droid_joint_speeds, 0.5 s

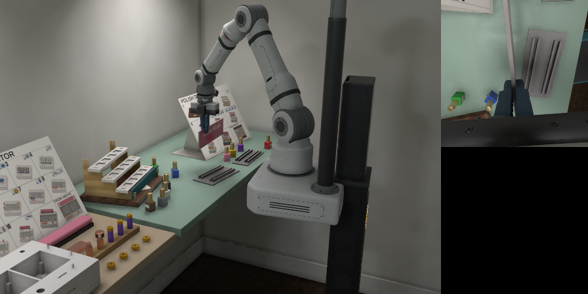R joints 34 29 109 1 43 59, 477 -281 179, 0 2 -100, -100 8 0, 4. Torso joints 570. Camera -242 1734 807, 29 -90 -31, -95 -31 1

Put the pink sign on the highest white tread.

[-0.48, 0.00, -0.20, 0.03, 0.21, 0.36, 1.00, 0.000]
